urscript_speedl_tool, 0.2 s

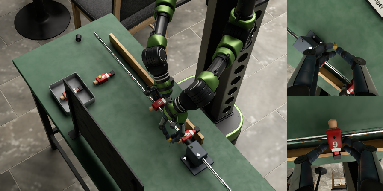R 87 1460 987, -1 100 2, -55 -2 84, 42, tips 0 -30 145, 12 29 147, -12 29 147. L 113 1394 784, -10 94 -33, -96 0 29, 2, tips 0 10 146, 12 -12 147, -12 -5 145. Base. Camera 1530, 1 82 57, 100 -1 0

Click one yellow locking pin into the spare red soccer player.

speedl(in_tool([0.002, 0.000, -0.051, 0.00, 0.00, 0.00]), a=5) # right
rq_move(170) # right
set_thumb([0.000, 0.000, 0.000]) # right
set_index([0.000, 0.000, 0.000]) # right
set_middle([0.000, 0.000, 0.000]) # right
speedl(in_tool([0.000, 0.000, 0.000, 0.00, 0.00, 0.00]), a=5) # left
rq_move(255) # left
set_thumb([0.000, -0.010, -0.007]) # left
set_index([0.000, 0.007, -0.010]) # left
set_middle([0.000, 0.008, -0.005]) # left
set_base([0.000, 0.000, 0.00])
